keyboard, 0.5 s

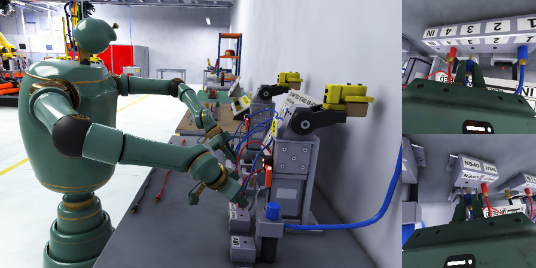R 130 400 729, 61 70 37, -52 0 85, 14. L 150 398 1069, 62 71 -33, 48 -1 88, 14. Base. Camera 494, 1 27 96, 100 -3 0

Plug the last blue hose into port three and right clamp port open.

R> f19 x14 L> a1 f19 w2 x14
